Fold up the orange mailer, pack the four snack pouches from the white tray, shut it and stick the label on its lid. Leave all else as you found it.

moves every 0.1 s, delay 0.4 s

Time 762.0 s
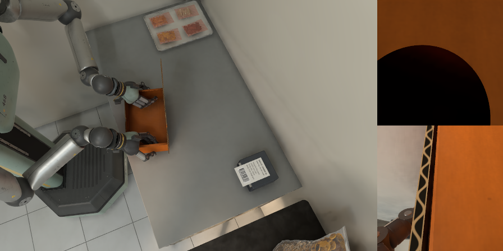C568 R461781342568573506482508598026t500476644i523521646m500519646r477517646e351752293 L457782399569571513481501598026t500529644i523487645m500486646r477484645e377727467

Rt500501500 Li500490500
Rt500502500 Lt500497500
R499496499500500498500 L499496500501501499500t500497500i500496501
R497478497503501494500 L496479503501502496500t500497500i500499501
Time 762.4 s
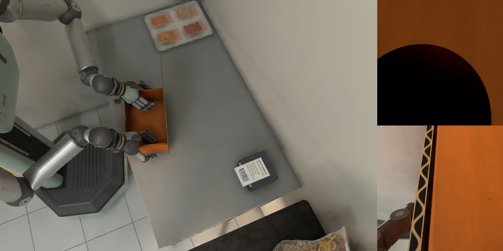C568 R461781342568573506482508598046t500466645i523530646m500530647r477529646e351752293 L457782399569571512481501598049t500537645i523469646m500470647r477471647e377727467

R496460496506503489500 L494463507501504492500t500497500i500505501
R495463495507503490500 L492465506501504493500i500508500
R495476496506503494500 L492475504501502496500t500498500
R497483496506502496500 L492481499501501497500i500505500
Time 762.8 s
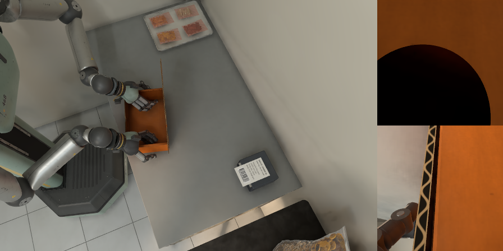C568 R461779341569572506483508598045t500467645i523530647m500530647r477529646e351752293 L457781399570570513482501598047t500535645i523461646m500470647r477470647e378727467

R498484497506502496500 L493481498501501497500
R498487496505502497500 L495483501501501498500t500502500i500499500m500497500r500497500
R498490496505502498500 L495490502499500501500t500506500i500494500m500494500r500493500
R497493497505501498500 L496494509499499502500t500509500i500491500m500491500r500490500
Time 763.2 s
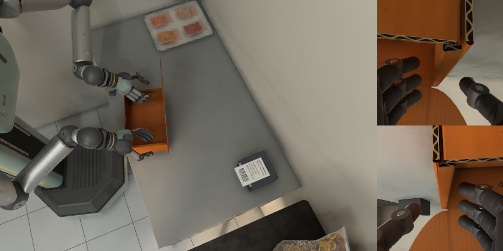C568 R459765340577563510487500599045t500468645i523530647m500530647r477529646e347751290 L454767401577564510486501599045t500533645i523468647m500470647r477470647e393711472

R497495498505501499500 L497496512499499503500t500512500i500488500m500489500r500488500e444540535
R498496496505501500500 L499496510t500513500i500488500m500488500r500488500e434544532
R499496495505501499500 L500496513500500502500t500513500i500488500m500488500r500488500e435540523
R499495495505501499500 L500495510500500502500e438536514
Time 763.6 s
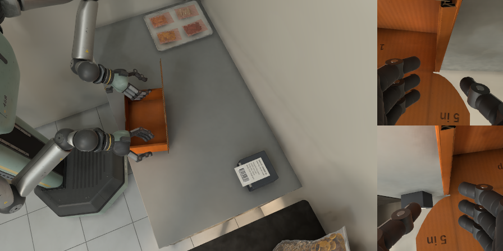C568 R459760338579559513490492599045t500468645i523530647m500530647r477529646e345751287 L452762402577563509488502599050t500535645i523467647m500467647r477467647e408695466

R499496496505501500500 L499496511500500502500e441533506
R499496496504501500500 L500495509499500502500e444534496
R499497496504500500500 L501497511499500502500e446536486
R499497496504500500500 L501498511500499503500e450536476
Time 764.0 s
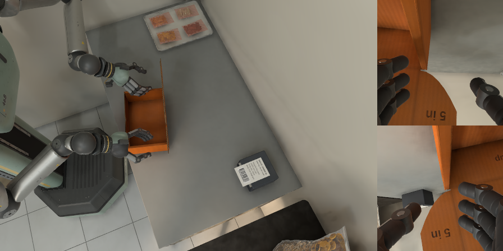C568 R458759337580558516491485599045t500468645i523530647m500530647r477529646e342749283 L452760408574566509486502599077t500548645i523453647m500454647r477453647e383711479

R499498495504501500500 L501498511500499503500
R499498496505501500500 L501498512499499503500
R499498497505500500500 L501498513499499503500
R498497496504500500500 L499499514500498503500
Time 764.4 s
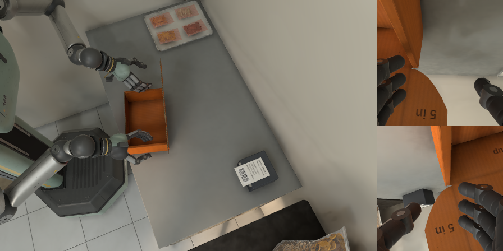C568 R458757335580557519492479597045t500468645i523530647m500530647r477529646e341749279 L452760412571569509486502599083t500551645i523450647m500451647r477450647e359726477

R499497496504501500500 L501498513500498502500
R500498497504501500500 L501499514499499503500
R499497495506501500500 L502499519499498505500
R498495491510501500500 L503498526499497507500
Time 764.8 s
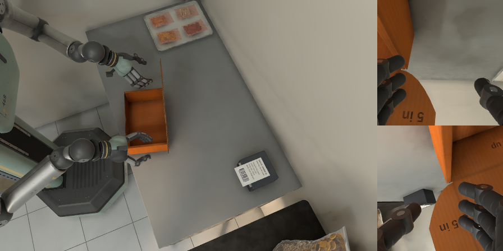C568 R458756334580556522493473596045t500468645i523530647m500530647r477529646e339747275 L452759417567573508485502599083t500552645i523450647m500451647r477450647e341742458

R498494490512502501500 L503498530498497508500
R498494489513502502500 L505500535497497509500e528506456
R498493488516502503500 L509501544497496511500e541501476
R497493488518503504500t500501500i500499500m500499500 L512502548497496511500e547497493
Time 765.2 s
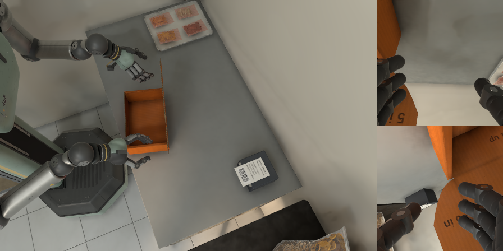C568 R458755332580554525495465593045t500468645i523530647m500530647r477529646e338745271 L453759425562578509483502598083t500552645i523450647m500451647r477450647e335749439

R496494487518503506500t500506499i500497500m500497500r500498500e504483468 L514503550497495510500e547495505
R496494488518502507500t500502500i500498500m500498500r500499500e506482468 L516504549497495509500e544492514
R496494487518502507500t500504499i500497499m500498499r500498500e506481471 L518505549497495508500
R496495488517502508500t500500501i500499500m500499500r500499500 L519506547497494508500
